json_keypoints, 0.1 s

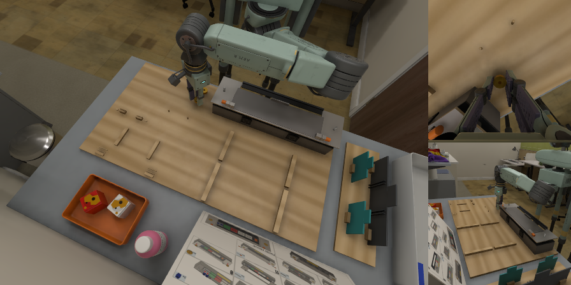R 500 -161 49, 0 0 -100, -71 -71 0, 24. Base. Camera 920 -17 624, -42 -7 -90, -24 97 4
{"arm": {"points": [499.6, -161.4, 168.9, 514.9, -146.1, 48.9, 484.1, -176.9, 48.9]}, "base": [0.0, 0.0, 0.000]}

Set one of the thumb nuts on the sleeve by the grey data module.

{"arm": {"points": [497.4, -154.1, 213.9, 510.3, -138.4, 93.9, 484.4, -169.9, 93.9]}}
